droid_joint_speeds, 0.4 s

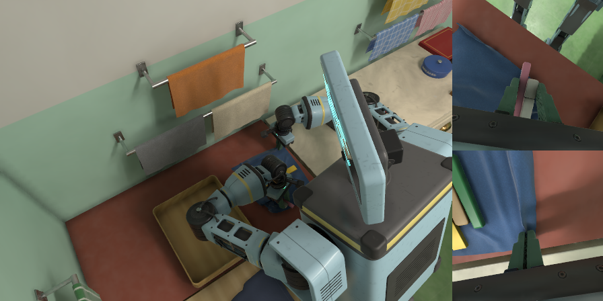R joints 88 32 -82 92 70 -86 -25, 503 -150 21, -1 0 -100, 100 -9 -1, 2. L joints 89 23 -90 116 -94 85 -73, 284 31 50, -34 -8 -94, -26 97 1, 28. Torso joints 444. Base. Camera -16 511 1220, 45 -32 -83, -61 -79 -3

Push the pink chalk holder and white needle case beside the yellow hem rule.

[0.00, 0.00, 0.00, 0.00, 0.00, 0.00, 0.00, 1.00, -0.02, 0.00, 0.10, -0.07, -0.03, -0.08, 0.42, 0.79, 0.000, 0.000, 0.000, 0.000]
